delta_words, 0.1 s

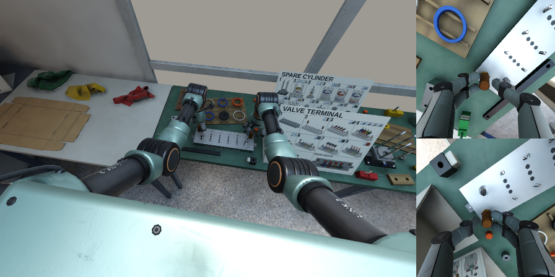R 223 718 448, 0 100 0, -78 0 62, 20, tips 0 -19 146, 12 18 146, -12 18 147. L -45 717 489, 0 100 0, 48 0 -88, 21, tips 0 19 145, 12 -18 147, -12 -18 147. Base. Camera 788, 0 86 50, 100 0 0

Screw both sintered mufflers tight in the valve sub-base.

R away 1 ccw 28 close 9t500505500i500496501m500494500 L right 0 ccw 29 close 10t500495500i500506500m500505500 B500500500
